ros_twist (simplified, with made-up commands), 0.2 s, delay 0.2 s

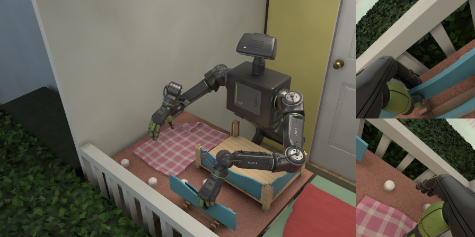R 507 -196 220, 0 0 -100, 100 0 0, 96, tips 15 -12 123, 21 106 124, 4 106 125, -13 107 122, -28 104 102. L 638 207 117, 0 1 -100, -100 -3 0, 4, tips 15 -35 125, 24 -53 126, 6 -54 125, -10 -43 56, -22 -42 51. Base. Camera 1366 900 1281, -54 -61 -58, -72 69 -6

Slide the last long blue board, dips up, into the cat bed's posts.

right_twist: {linear: {x: 0.000, y: 0.000, z: 0.000}, angular: {x: 0.00, y: 0.00, z: 0.00}}
right_gripper: {position: 0.096}
right_thumb: {thumb_x: 0.000, thumb_y: 0.000, thumb_z: 0.000}
right_index: {index_x: 0.000, index_y: 0.000, index_z: 0.000}
right_middle: {middle_x: 0.000, middle_y: 0.000, middle_z: 0.000}
right_ring: {ring_x: 0.000, ring_y: 0.000, ring_z: 0.000}
right_little: {little_x: 0.000, little_y: 0.000, little_z: 0.000}
left_twist: {linear: {x: 0.002, y: -0.001, z: 0.183}, angular: {x: 0.00, y: 0.00, z: 0.00}}
left_gripper: {position: 0.000}
left_thumb: {thumb_x: 0.000, thumb_y: 0.000, thumb_z: 0.000}
left_index: {index_x: 0.000, index_y: 0.000, index_z: 0.000}
left_middle: {middle_x: 0.000, middle_y: 0.000, middle_z: 0.000}
left_ring: {ring_x: 0.000, ring_y: 0.000, ring_z: 0.000}
left_little: {little_x: 0.000, little_y: 0.000, little_z: 0.000}
cmd_vel: {linear: {x: 0.000, y: 0.000}, angular: {z: 0.00}}
